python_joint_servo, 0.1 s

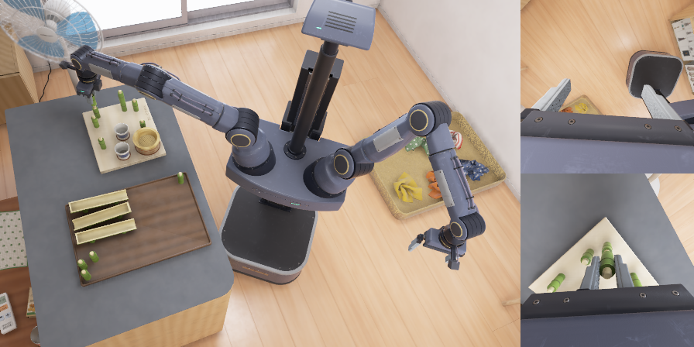R joints 79 43 -35 48 31 69 -21, 30 -815 138, 1 -11 -99, -100 -9 0, 21. L joints 40 2 0 95 -16 71 -36, 306 497 275, 0 0 -100, 0 -100 0, 110. Torso joints 535. Camera 938 -37 1509, -51 -4 -86, -27 95 12
right.servo_j([1.378, 0.750, -0.615, 0.836, 0.535, 1.206, -0.360])
right.gripper.move(0.021)
left.servo_j([0.703, 0.031, 0.006, 1.658, -0.283, 1.236, -0.632])
left.gripper.move(0.110)
torso.move(0.535)

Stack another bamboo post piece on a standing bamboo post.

right.servo_j([1.378, 0.754, -0.614, 0.837, 0.536, 1.201, -0.360])
right.gripper.move(0.000)
